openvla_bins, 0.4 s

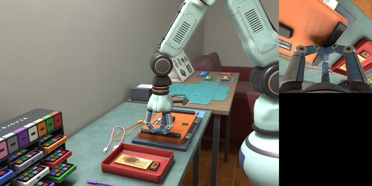R 77 144 977, 2 97 26, -38 25 -89, 0, tips 0 -6 131, 6 3 131, -5 3 131. Base. Camera 445, -3 -96 -26

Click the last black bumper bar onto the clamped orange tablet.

128 111 123 128 128 128 31 128 120 134 134 132 138 121 132 138 128 128 128
